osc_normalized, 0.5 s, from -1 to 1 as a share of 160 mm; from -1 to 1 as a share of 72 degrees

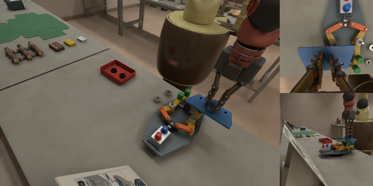R 473 270 166, 0 1 -100, -10 -99 -1, 15. Base. Camera 888 255 504, -60 -39 -70, -61 79 8

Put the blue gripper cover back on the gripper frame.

[0.236, -0.432, -0.127, 0.001, 0.001, 0.003, 0.89, 0.000, 0.000, 0.000]
